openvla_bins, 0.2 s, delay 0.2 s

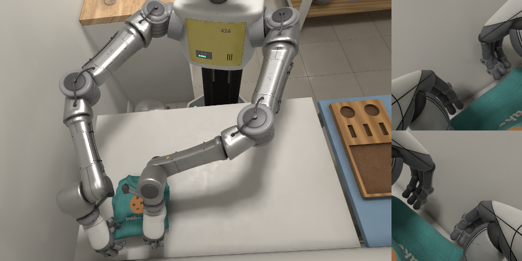R -261 361 793, 18 41 90, 29 85 -44, 38, tips 14 20 134, 25 75 135, 7 74 135, -12 76 131. L -142 338 791, -2 45 89, -2 -89 45, 40, tips 13 -19 134, 25 -75 135, 6 -75 135, -11 -75 131. Base. Camera 938, -8 -44 -89

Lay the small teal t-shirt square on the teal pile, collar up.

127 124 119 128 128 128 82 129 132 129 128 128 128 128 128 128 128 128 128 128 125 120 128 128 128 81 128 125 127 128 128 128 128 128 128 128 128 128 128 128 128
